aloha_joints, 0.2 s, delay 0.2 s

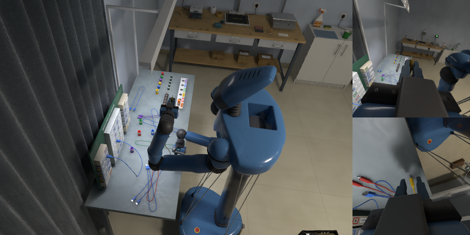R joints -3 -20 128 27 -103 114, 312 -104 63, 2 44 -90, -97 21 8, 29. L joints -7 63 133 85 -97 15, 368 -40 716, 0 -100 -9, -100 0 0, 11. Torso joints 691. Base. Camera 240 1045 1686, 6 -70 -71, -99 -14 5
[-0.116, 1.091, 2.317, 1.483, -1.688, 0.266, 0.12, -0.059, -0.341, 2.228, 0.465, -1.806, 1.993, 0.31, 0.691, 0.000, 0.000, 0.000]

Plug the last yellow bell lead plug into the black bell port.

[-0.115, 1.092, 2.317, 1.484, -1.688, 0.267, 0.00, -0.367, -0.330, 2.207, 0.213, -1.669, 2.321, 0.31, 0.691, 0.000, 0.000, 0.000]
